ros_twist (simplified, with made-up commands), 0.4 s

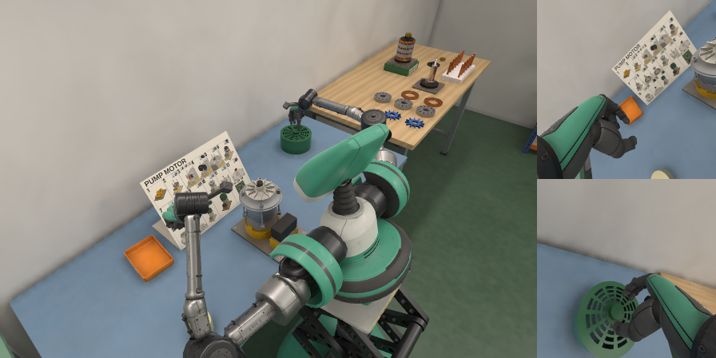R 670 -528 129, -1 0 -100, 87 -49 -1, 48, tips 15 16 124, 24 78 125, 6 78 125, -10 40 66, -22 39 59. L 383 329 331, -1 0 -100, -99 17 1, 14, tips 15 -27 124, 15 -68 126, 6 -44 74, -10 -40 66, -21 -40 59. Base. Camera -197 633 1056, 51 -55 -66, -75 -66 -3

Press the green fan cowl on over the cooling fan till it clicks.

right_twist: {linear: {x: 0.007, y: -0.016, z: -0.012}, angular: {x: -0.01, y: 0.00, z: -0.03}}
right_gripper: {position: 0.048}
right_thumb: {thumb_x: 0.000, thumb_y: 0.000, thumb_z: 0.000}
right_index: {index_x: 0.000, index_y: 0.000, index_z: 0.000}
right_middle: {middle_x: 0.000, middle_y: 0.000, middle_z: 0.000}
right_ring: {ring_x: 0.000, ring_y: 0.000, ring_z: 0.000}
right_little: {little_x: 0.000, little_y: 0.000, little_z: 0.000}
left_twist: {linear: {x: 0.000, y: 0.000, z: 0.000}, angular: {x: 0.00, y: 0.00, z: 0.00}}
left_gripper: {position: 0.014}
left_thumb: {thumb_x: 0.000, thumb_y: 0.000, thumb_z: 0.000}
left_index: {index_x: 0.000, index_y: 0.000, index_z: 0.000}
left_middle: {middle_x: 0.000, middle_y: 0.000, middle_z: 0.000}
left_ring: {ring_x: 0.000, ring_y: 0.000, ring_z: 0.000}
left_little: {little_x: 0.000, little_y: 0.000, little_z: 0.000}
cmd_vel: {linear: {x: 0.000, y: 0.000}, angular: {z: 0.000}}
